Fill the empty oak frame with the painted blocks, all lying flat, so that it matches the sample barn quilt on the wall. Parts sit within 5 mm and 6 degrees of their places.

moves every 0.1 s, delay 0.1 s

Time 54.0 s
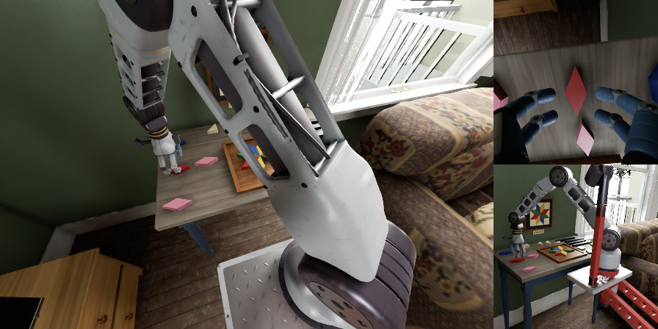C550 R430628357500600500478500598054t519465635i518535635m482535635r482465635e484501314

hold
hold
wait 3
R500502500t500504496i500497496m500496496r500503496
R500505500t500506496i500495496m500495496r500505496
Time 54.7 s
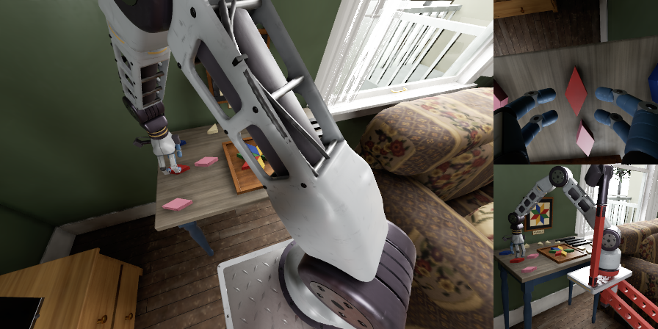C550 R430628357500600500478500598054t519465635i518535635m482535635r482465635e484501314

R500510500500499500500t500505496m500495496r500505496
R500513500t500502498i500496498m500496498r500504498
R500515500i500497499m500496499r500504499
R500514500i500495500m500495500r500505500
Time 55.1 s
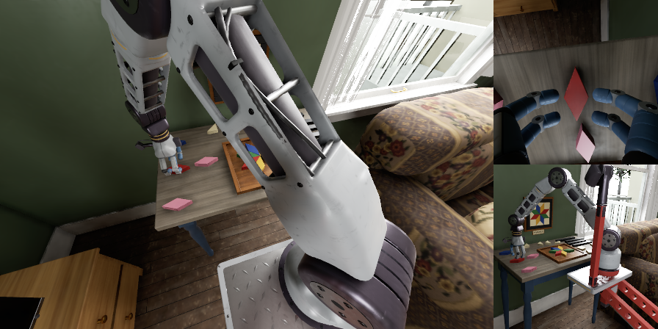C550 R430632358500600500477500597044t518471631i518530631m482530631r482470631e483503315

R500511500t500501500i500495500m500495500r500505500
R500507500t500504500i500495500m500495500r500505500
Rt500505500i500495500m500495500r500505500
Rt500505500i500495500m500495500r500505500
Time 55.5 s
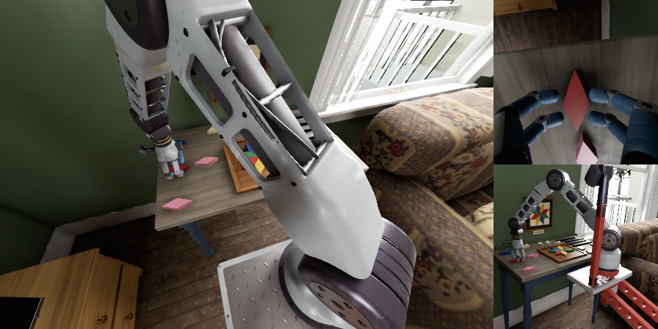C550 R430636358500600500477500597037t519472630i518525631m482525630r482475631e481506316

Ri500495500m500495500r500505500
Rt500503500i500495500m500495500r500505500
Rt500503500i500495500m500495500r500505500
Rt500504500i500500499m500500501r500500499
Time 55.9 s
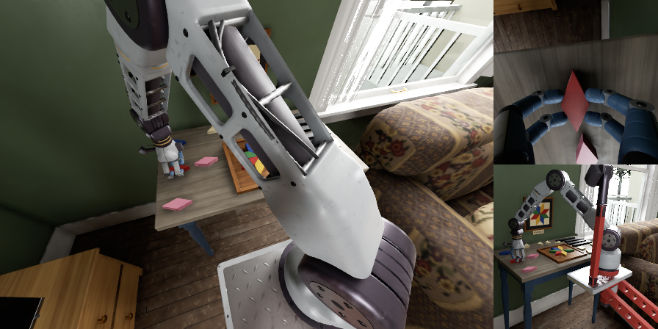C550 R430637358500600500477500597027t519477630i518520631m482519630r482480631e481506316

R500500500t500499500i500499499m500499499r500501499
R500496500t500504498i500491496m500491496r500509496
R500491500t500509495i500483492m500484491r500516492
R502482501500499500500t500512494i500481490m500481490r500520490
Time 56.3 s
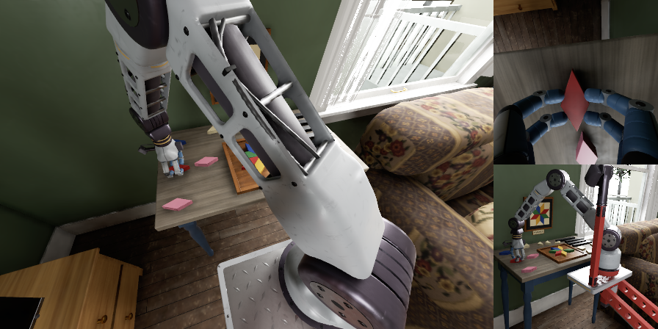C550 R430635357500600500477500597026t519478631i518519631m482519631r482480631e481505316

R506476502r500520489
R517476504500498500500
R529481507500496500500
R544489511500494500500
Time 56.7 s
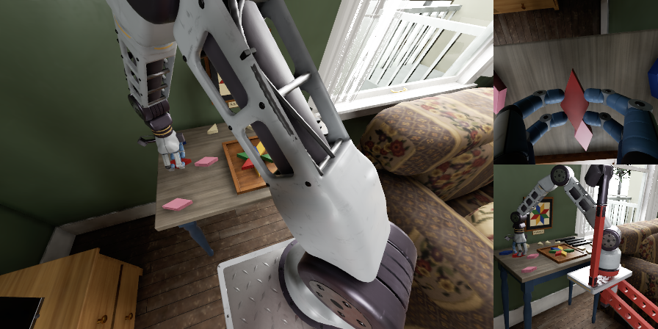C550 R436626359500600500474500597025t519478631i518519631m482518631r482480631e487500314

R555496514500492500500
R560499516499492500500
R562500516500492500500t500514493i500479488m500480488r500522487
R563500515500491499500r500523487
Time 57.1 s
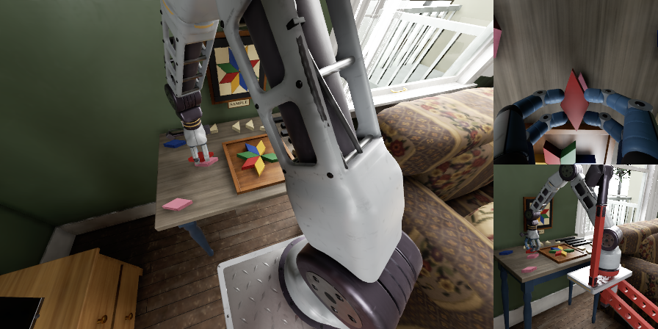C550 R459624366499600500464500593025t519478631i518519631m482518631r482480631e499493316

R562499515500491499500t500514492
R562500516500492499500
R562500516500492499500
R562500516500491499500
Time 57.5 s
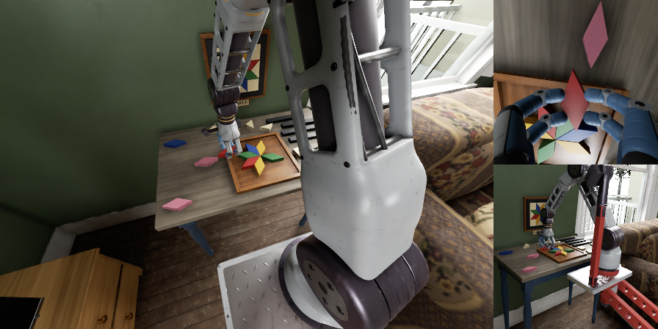C550 R487624373499600500452500588025t519478631i518520631m482518631r482480631e513489319

R562500516501491499500
R561501515501492499500
R557502514500492499500
R547503512500494499500
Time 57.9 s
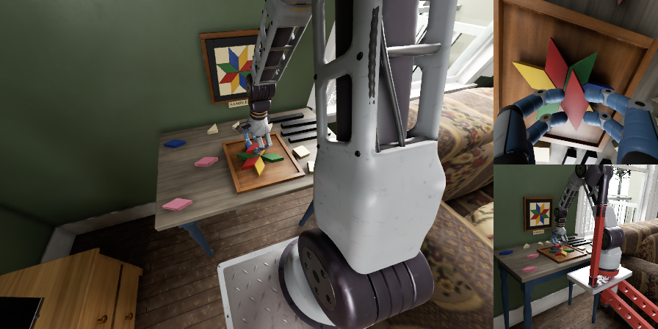C550 R514624380499600500441500580025t519478631i518520631m482518631r482480631e527488323

R535505509500495499500
R520504505
R508502502500499500500
R502501501
